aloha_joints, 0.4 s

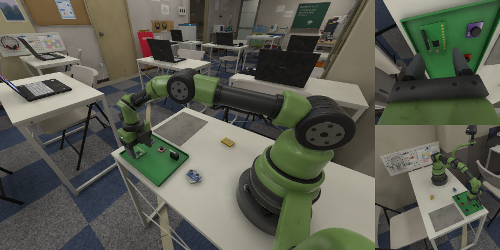R joints -15 78 44 -19 68 -4, 428 115 43, 1 0 -100, 1 -100 0, 61. Camera 54 311 423, 50 -64 -58, -79 -61 0
[-0.264, 1.359, 0.768, -0.327, 1.182, -0.065, 0.65]

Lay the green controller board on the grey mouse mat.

[-0.260, 1.475, 0.627, -0.333, 1.188, -0.064, 0.65]
